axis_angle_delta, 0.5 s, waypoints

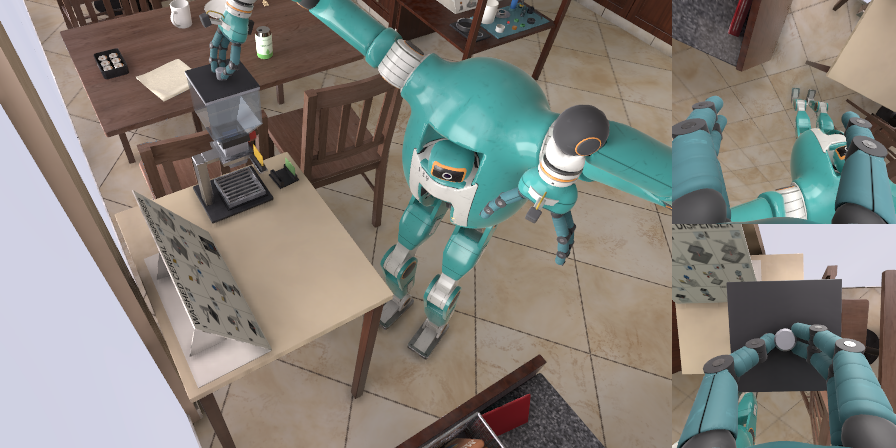R 407 -517 442, 37 -13 -92, -30 -95 1, 15, tips 0 -17 145, 12 16 146, -12 15 147. L 392 283 482, 0 0 -100, 6 -100 0, 126, tips 0 75 145, 12 -74 147, -12 -74 147. Base. Camera 1039 362 1167, -49 -39 -78, -66 75 4

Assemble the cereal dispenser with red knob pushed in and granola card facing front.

right position: 0.0 0.0 0.3; gripper: 2.7; thumb: 0.0 -0.8 0.0; index: 0.0 0.7 0.0; middle: 0.0 0.8 0.0
left position: 0.0 0.0 0.0
